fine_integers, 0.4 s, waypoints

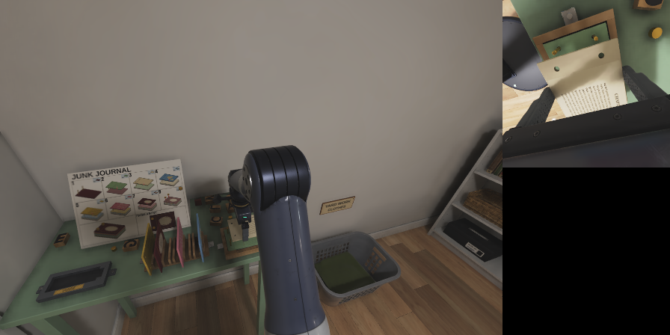R 538 -60 91, 1 0 -100, 99 -13 1, 104. Base. Camera 24 118 696, 78 -33 -53, -39 -92 0
53824,-6033,9054,23525,20701,110,10400,0,0,0

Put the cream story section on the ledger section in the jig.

53905,-5246,8899,23411,20783,-24,9157,-4,-8,0
